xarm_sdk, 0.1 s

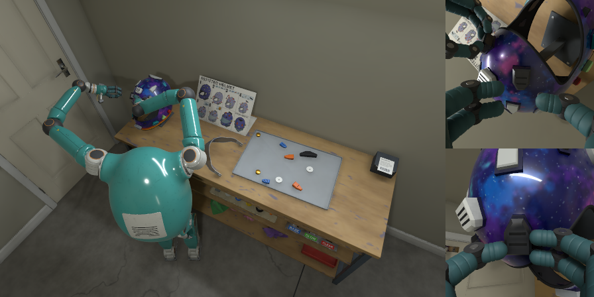R 572 127 1075, 85 18 -49, -28 -63 -72, 21, tips 0 -21 129, 12 18 131, -12 17 131. L 600 260 1114, 30 -77 -56, 33 63 -70, 31, tips 0 25 130, 12 -23 131, -12 -23 131. Base. Camera -714 -417 2211, 62 3 -79, -1 -100 -5
right.set_servo_cartesian([571.8, 127.1, 1074.8, -124.2, -29.0, -59.8])
right.set_gripper_position(145)
right.move_thumb(0.0, -21.1, 129.2)
right.move_index(11.5, 17.7, 130.8)
right.move_middle(-11.5, 17.2, 131.4)
left.set_servo_cartesian([600.4, 260.4, 1114.3, -128.7, 26.5, -178.6])
left.set_gripper_position(208)
left.move_thumb(0.0, 24.7, 129.5)
left.move_index(11.5, -23.2, 131.1)
left.move_middle(-11.5, -23.3, 130.9)
base.move(0.0, 0.0, 0.0)

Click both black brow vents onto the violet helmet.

right.set_servo_cartesian([583.8, 128.5, 1066.8, -124.4, -29.0, -59.7])
right.set_gripper_position(45)
right.move_thumb(0.0, 1.9, 115.2)
right.move_index(11.5, -2.3, 119.8)
right.move_middle(-11.5, -3.8, 119.4)
left.set_servo_cartesian([603.0, 261.2, 1112.6, -128.5, 26.4, -178.6])
left.set_gripper_position(209)
left.move_thumb(0.0, 24.6, 129.6)
left.move_index(11.5, -23.3, 131.0)
left.move_middle(-11.5, -23.4, 130.8)
base.move(0.3, 0.1, 0.0)
